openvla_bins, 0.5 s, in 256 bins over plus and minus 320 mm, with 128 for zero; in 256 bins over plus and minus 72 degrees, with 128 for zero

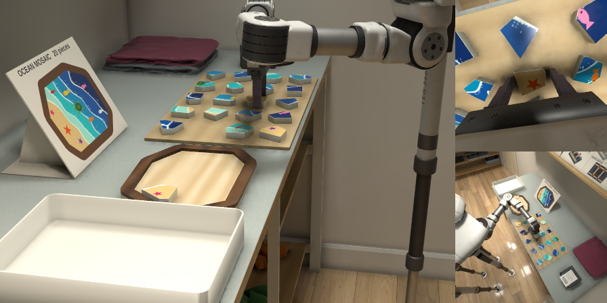R 82 -140 1952, 1 93 37, -19 36 -91, 74. Base. Camera 626, -2 -93 -37

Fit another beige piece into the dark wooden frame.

128 128 128 128 129 128 119 128 128 128
